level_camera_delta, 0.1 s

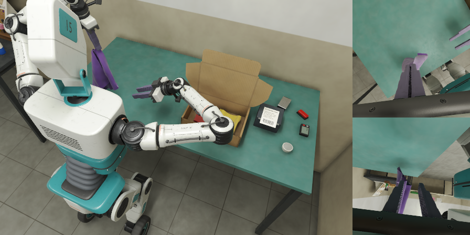R -188 868 865, -83 47 30, -33 0 -94, 36. L -364 682 981, 11 99 11, 67 0 -74, 3. Base. Camera 1018, 0 77 63, 100 -1 0

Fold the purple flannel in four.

R500500500 L500500498501519501501 B500500500
